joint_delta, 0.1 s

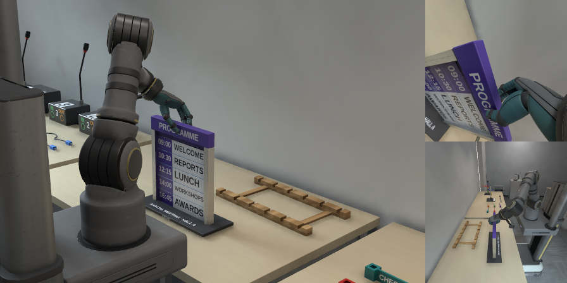R joints -28 24 27 97 -61 74 69, 430 233 248, 0 -52 -86, 100 -2 1, 15, tips 11 25 104, 19 53 105, 6 53 105. Torso joints 533. Base. Camera -556 -958 698, 65 70 -30, 74 -68 1

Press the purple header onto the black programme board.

R503503499504502493499485t508543472i498479490m498478488 T499 B500500500
